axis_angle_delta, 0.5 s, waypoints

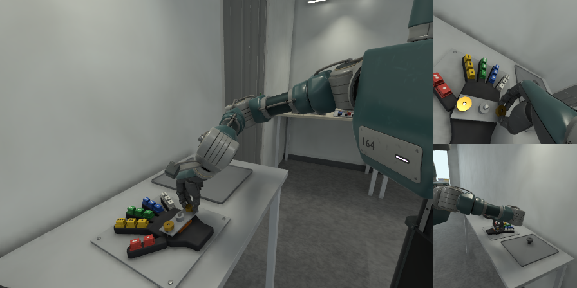R 476 -146 65, 3 -3 -100, 64 -76 4, 14, tips 9 29 124, 24 58 126, 5 58 124, -10 42 56, -22 41 51. Base. Camera 385 355 407, 2 -95 -31, -100 -1 -3

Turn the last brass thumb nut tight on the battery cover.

position: 0.1 -0.1 0.0; rotation: -0.18 0.02 -0.98 1.3; gripper: 0.0; thumb: 1.2 2.0 -0.6; index: -0.2 -1.1 -0.5; middle: 0.0 -0.6 -0.3; ring: 0.0 0.1 -0.1; little: 0.0 0.0 0.0
